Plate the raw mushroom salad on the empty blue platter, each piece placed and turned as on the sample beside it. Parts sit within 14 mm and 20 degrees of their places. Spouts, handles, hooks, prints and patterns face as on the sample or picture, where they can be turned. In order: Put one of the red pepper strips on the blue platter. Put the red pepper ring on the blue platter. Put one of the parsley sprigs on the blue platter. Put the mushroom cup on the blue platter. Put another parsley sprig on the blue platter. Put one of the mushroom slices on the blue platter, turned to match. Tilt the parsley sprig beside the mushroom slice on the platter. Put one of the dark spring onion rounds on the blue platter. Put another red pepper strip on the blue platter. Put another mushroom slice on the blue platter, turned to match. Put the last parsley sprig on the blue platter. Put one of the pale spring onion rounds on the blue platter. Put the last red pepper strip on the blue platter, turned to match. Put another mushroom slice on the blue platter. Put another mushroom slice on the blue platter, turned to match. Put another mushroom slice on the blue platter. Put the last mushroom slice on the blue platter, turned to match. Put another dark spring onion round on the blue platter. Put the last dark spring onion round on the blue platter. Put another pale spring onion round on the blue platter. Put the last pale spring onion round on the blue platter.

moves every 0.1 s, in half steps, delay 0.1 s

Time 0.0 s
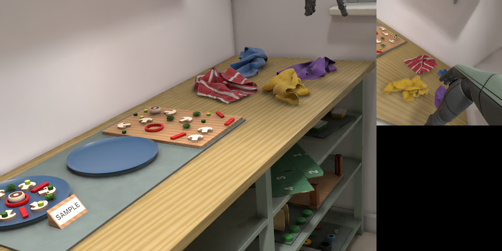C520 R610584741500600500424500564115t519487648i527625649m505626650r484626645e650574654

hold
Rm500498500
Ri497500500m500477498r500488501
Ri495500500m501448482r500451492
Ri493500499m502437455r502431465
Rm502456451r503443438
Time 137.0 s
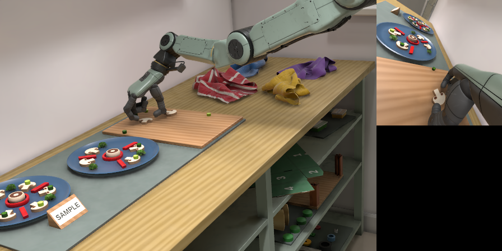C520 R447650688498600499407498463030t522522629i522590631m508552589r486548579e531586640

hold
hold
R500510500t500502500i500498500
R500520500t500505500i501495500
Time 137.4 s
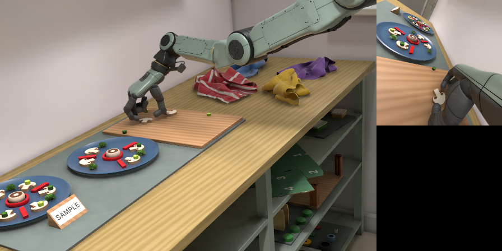C520 R447650688498600499407498463030t522522629i522590631m508552589r486548579e531586640

R500518500t500508500i501492500
R498510502t500510500i501490500
Rt500509500i500495500
Rt500497499i500499499
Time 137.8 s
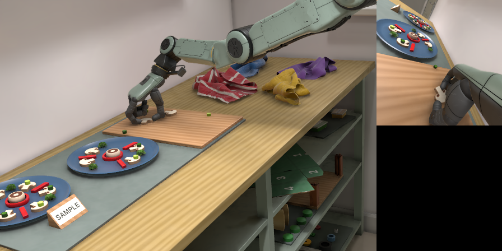C520 R447653688498600499407498463019t522530629i523583631m508552589r486548579e530584641

Rt501498498i501498498m500500498r500500498
Rm500500496r500500496
Rt500501500i500498500
R502500498m500500496r500500496
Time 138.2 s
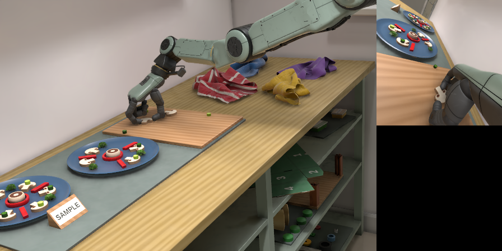C520 R447653688498600499407498463020t522528628i523582630m508552587r486548577e530584641

R502492498t500502500i500498500m500500497r500501497
R500482498i500497500m500500497
R495468491
R490458479500498500500
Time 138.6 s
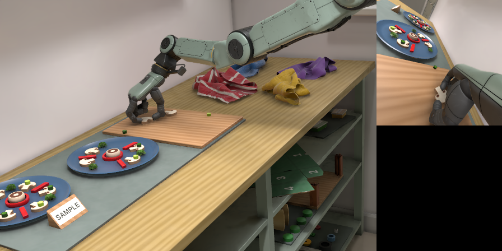C520 R447651688498600499407498463018t522529629i523582631m508552582r486549573e531586640

R482460454500494500500
R472470433500492500500
R467486422498490500500
R466496420498490500500
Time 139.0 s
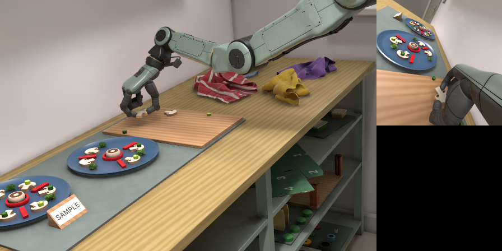C520 R443643679498600500408498460018t522529629i523581631m508552582r486549573e530592634

R468500418498492500500
R468500418500492500500
R468500418500490500500
R468504418498490500500
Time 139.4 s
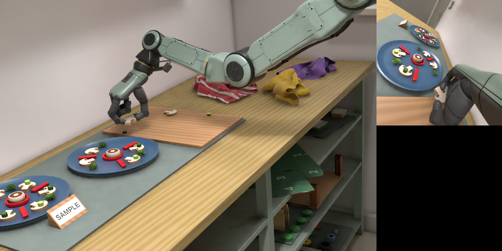C520 R436643661498600499411498454018t522529629i523581631m508552582r486549573e527598625

R467512422498490500500
R472522433500492500500i501496498r500500499
R484534456500494500500
R494542481
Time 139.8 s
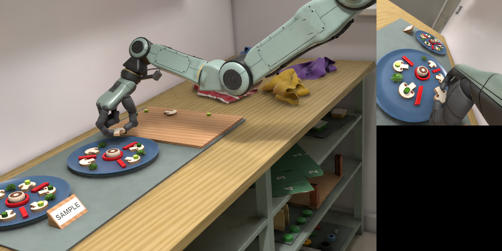C520 R429645644498600499415498448018t522529629i523581631m508552582r486549573e523601617

R496536496
R500524500
R500510500
hold
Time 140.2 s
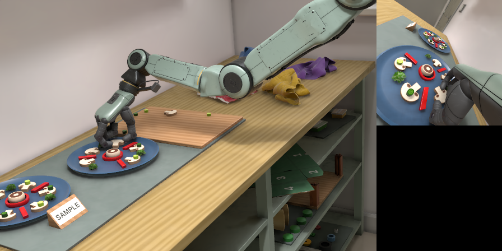C520 R428653642498600499416498447018t522529629i523581630m508552582r486549572e523602616

hold
hold
R500502502i500498500
Rt501500500i500499500
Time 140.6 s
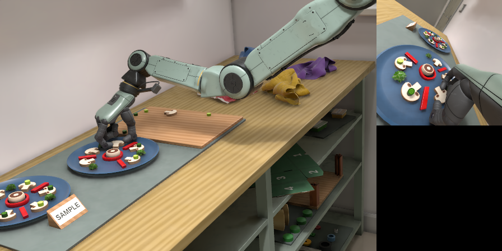C520 R428653642498600499416498447018t522529629i523581630m508552582r486549572e523602616

Rt500499500i500501500
hold
R500498500t500498500i500501500
R502494500i500501500
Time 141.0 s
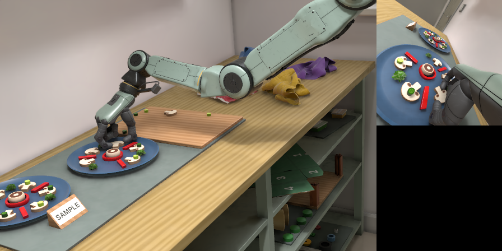C520 R428653642498600499415498447020t523528629i523583631m508552582r486549572e523602616

R502488500t499494500i499506499
R502478502t499494501i499508499m500500504r500499504
R511466515500504500500t499497500i499506500m500500506r500499505
R521460534500506500500i500502500m500500506r500499505
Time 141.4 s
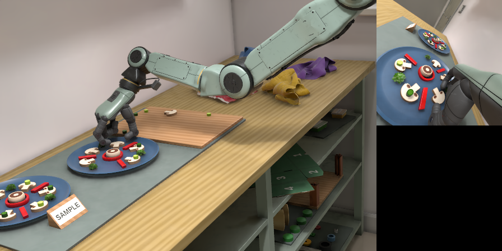C520 R428650642498600499415498447029t522522629i522589630m508552584r486549575e523602616

R537470558500506500500r500500503
R551484579498508500500r500500502
R557494590498510500500m500500501
R559498592500510500500r500500501
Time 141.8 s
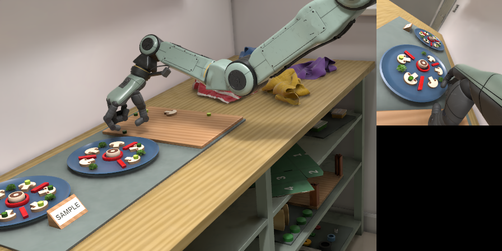C520 R437644656498600499412497452029t522522629i522590630m508552589r486548579e527602621

R559500592500510500500
R559500594500508498500
R559500594500508498500
R559500594502510500500
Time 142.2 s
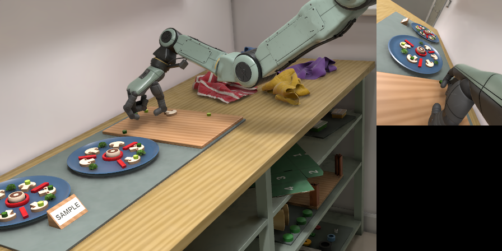C520 R450644677498600499409497458029t522522629i522590630m508552589r486548579e534600631

R559500592502510500500
R556502588500510500500
R545512573500510500500
R535522554502508498500
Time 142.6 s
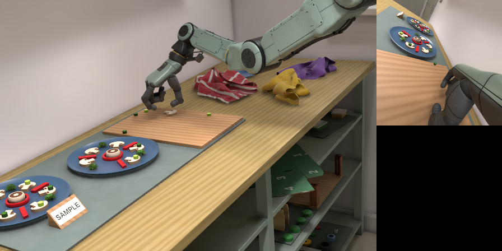C520 R463645697497600498406497465029t522522629i522590630m508552589r486548579e540593642

R521526532
R509520515502502500500
R504512504
hold
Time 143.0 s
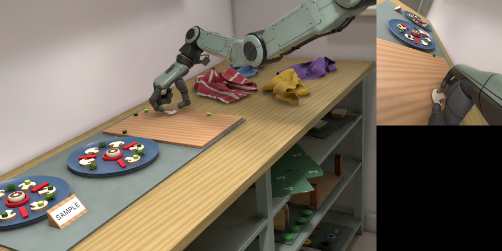C520 R467649703498600499405497468029t522522629i522590630m508552589r486548579e543590646

hold
hold
R500510500t500503500i500496500
R500518500t501507500i501493500
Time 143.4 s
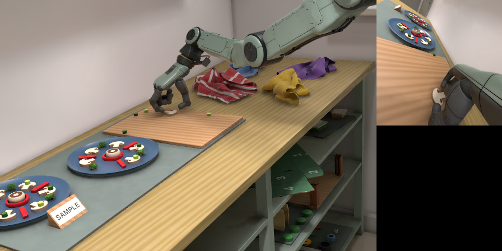C520 R467650703498600499405497468029t522523629i522590630m508552589r486548579e543590646

R500516500t501510500i501491501
R500510500t500510500i501490501
Rt500506500i500495500
Rt500497499i500499498
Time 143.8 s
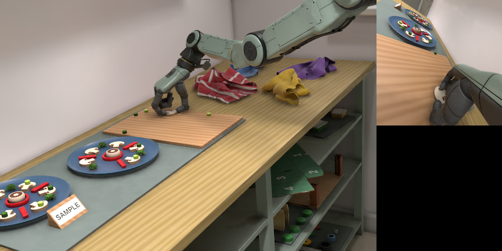C520 R467653703497600499405497468017t522530630i523582632m508552589r486548579e543589646

R500506500t501498498i501498497m500500497r500500497
Rm500500496r500500496
Rt500502500i500497500m500500496
R500500500m500500496r500500497
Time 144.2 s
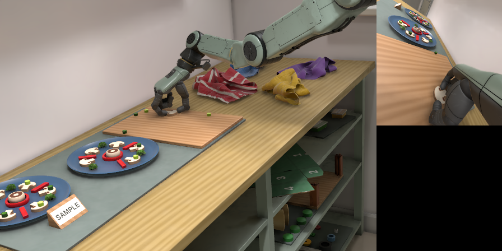C520 R467653703498600499405498468019t523528628i523581629m508552586r486548576e543589646

R500492500
R500482498t500500499m500500497r500501498
R497468492500502500500m500500499
R492458479500506500500
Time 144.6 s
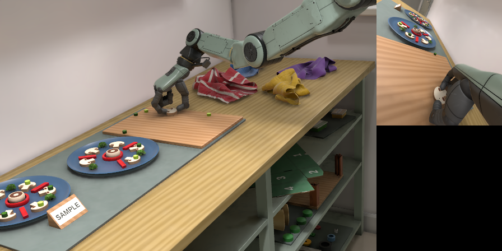C520 R467650703498600499405498468018t522529628i523581631m508552582r486549573e543590646

R485464464500512500500t500501500
R483476452500516500500
R477484444498518500500
R473492431498522500500
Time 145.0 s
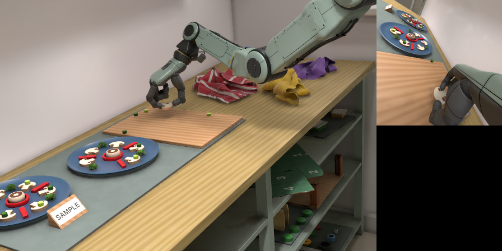C520 R464643694497600500403497478018t522529629i523581630m508552582r486549573e543600639

R468498418500524500500
R467500410500526498500
R465500408500526500500r500500499
R463502408500526500500
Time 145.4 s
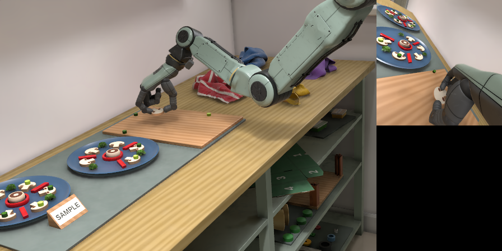C520 R457642676498600500400498497018t522529629i523581630m508552582r486549573e543613625

R463502410498528500500m500500499
R465500410498528500500
R465500408500526500500
R463500408500526500500
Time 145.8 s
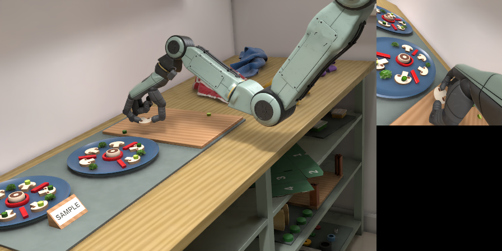C520 R449643656498600500402498518018t522529629i523581630m508552581r486549572e543621610

R463500408500528500500
R465500408500528500500
R465500408500526500500
R465500408500526500500
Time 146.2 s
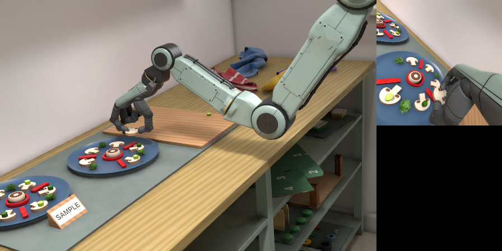C520 R441643636498600501408498538018t522529629i523581630m508552581r486549572e541625597

R463500408500526500500
R463500408500526500500
R465502410500528500500
R466510416500528500500
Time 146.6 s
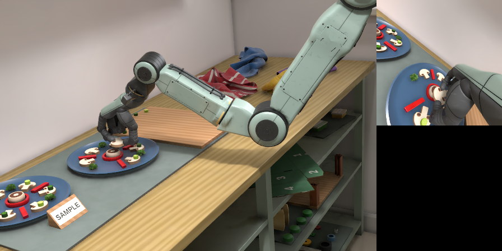C520 R433643616498600502418497556018t522529629i523581630m508552581r486549572e537625585

R471520425500526500500
R483534450498518500500
R492542479498510500500
R498538496
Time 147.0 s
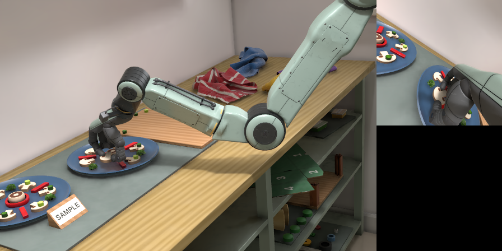C520 R427648602499600502428498570018t522529629i523581630m508552581r486549572e533624577

R500524500
R500512500500500500500
R500504500
hold
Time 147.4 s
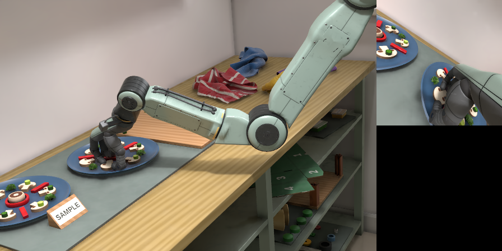C520 R427653602499600501429498570018t522529629i523581630m508552581r486549572e534624576

Rm500500501r500500501
hold
hold
R500502500i500499500
Rt500500499i500499500r500500499
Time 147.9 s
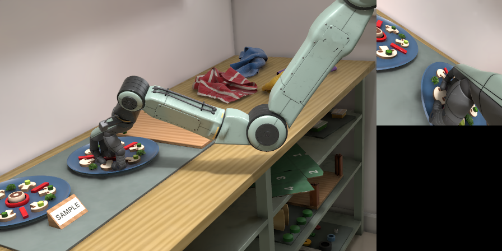C520 R427653602499600501429498570018t522529629i523581631m508552582r486549573e534624576

Rt500499500i500501500m500500499
hold
Rt500498501i500501500
R502496500t500498500i500501499
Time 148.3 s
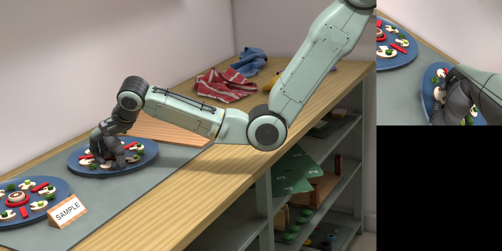C520 R427653602499600501429498570019t522529628i523582631m508552581r486549572e533624576

R502488500t499493501i499505499
R500480502t499492503i499508500m500500504r500499504
R500468518t499496501m500500506r500499505
R502460540t500500499m500500506r500500505
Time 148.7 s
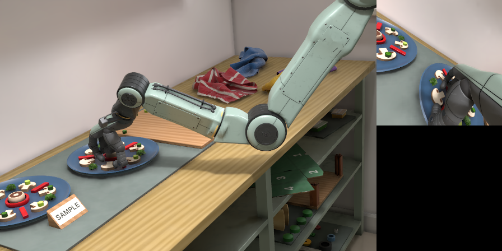C520 R427650603499600501429498570030t522521631i522588630m508552583r487548575e533624576

R506466567500498500500m500500504r500500503
R507482589r500500502
R508494601500498500500m499500502
R508498605r500500501
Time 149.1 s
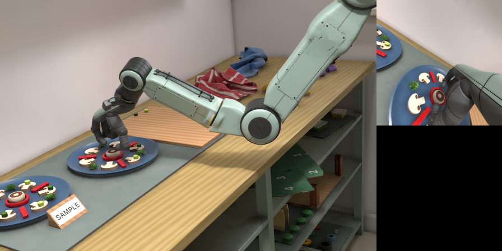C520 R429644619499600501428498570029t522523629i522590631m508552589r487548579e531622583

R508498607500498502500
R510500607
R510500605502498500500
R508498605
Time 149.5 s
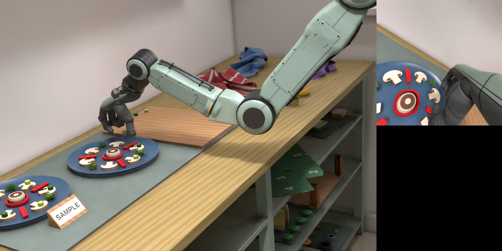C520 R431644642499600501427498568029t522523629i522590631m507552590r487548579e531619594

R508500603
R510500605500498502500
R510500605
R508498605502498500500
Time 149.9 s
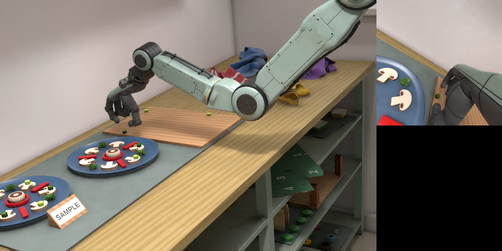C520 R433644666499600501426499567029t522523629i522590631m507552590r487548579e530614605

R508498603
R508500603502498502500
R508500603
R508500599
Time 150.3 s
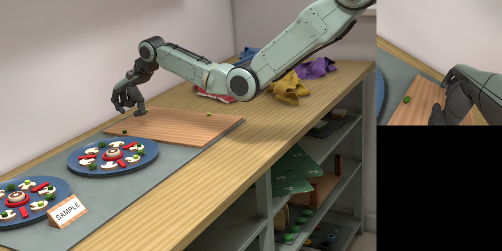C520 R434644689499600501425498566029t522523629i522590631m507552590r487548579e528605618

R508502585502498500500
R506508567
R502510542
R500510524
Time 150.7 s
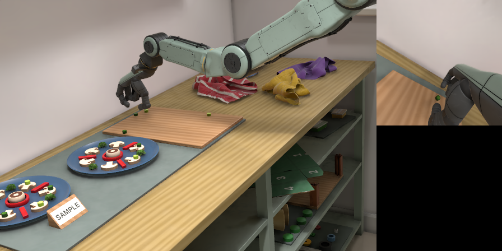C520 R436645706499600501424498565029t522523629i522590631m507552590r487548579e526592630

R499506508500500502500
hold
hold
hold
